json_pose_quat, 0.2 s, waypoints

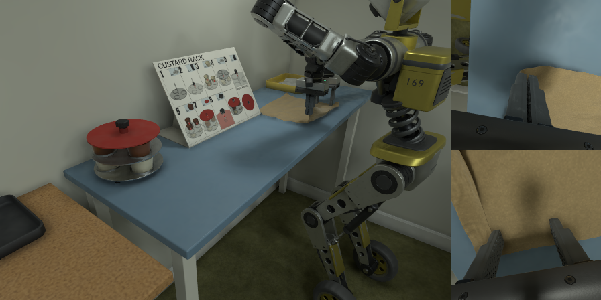R 347 -149 15, -4 -1 -100, 98 19 -5, 58. L 257 110 59, 0 0 -100, 98 18 -1, 2. Base. Camera -348 1077 463, 66 -59 -46, -66 -75 0
{"right": {"position": [0.347, -0.149, 0.015], "rotation": [0.015, -0.638, -0.770, 0.017], "gripper": 0.058}, "left": {"position": [0.257, 0.110, 0.059], "rotation": [0.001, -0.639, -0.769, 0.003], "gripper": 0.002}, "base": [0.000, 0.000, 0.000]}

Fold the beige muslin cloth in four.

{"right": {"position": [0.344, -0.150, 0.013], "rotation": [0.019, -0.638, -0.770, 0.022], "gripper": 0.064}, "left": {"position": [0.258, 0.110, 0.059], "gripper": 0.005}}
